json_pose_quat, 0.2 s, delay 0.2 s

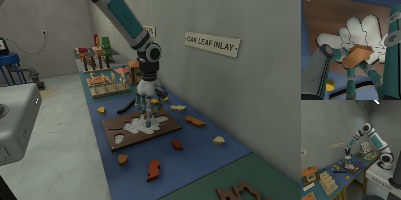R 563 80 63, 0 -1 -100, -73 69 0, 26, tips 0 -21 146, 100 -33 140, 12 17 147, -12 17 147, -98 -32 142. Base. Camera 330 -461 439, 35 80 -48, 92 -40 -1
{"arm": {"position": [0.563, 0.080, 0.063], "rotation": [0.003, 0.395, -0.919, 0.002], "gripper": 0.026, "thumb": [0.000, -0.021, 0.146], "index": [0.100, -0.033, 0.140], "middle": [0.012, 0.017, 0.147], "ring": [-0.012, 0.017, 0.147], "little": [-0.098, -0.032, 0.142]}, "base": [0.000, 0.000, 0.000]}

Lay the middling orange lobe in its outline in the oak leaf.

{"arm": {"position": [0.584, 0.113, 0.049], "rotation": [-0.002, 0.434, -0.901, 0.002], "gripper": 0.011, "thumb": [0.000, -0.011, 0.141], "index": [0.100, -0.032, 0.140], "middle": [0.009, 0.009, 0.143], "ring": [-0.009, 0.008, 0.143], "little": [-0.099, -0.033, 0.141]}}
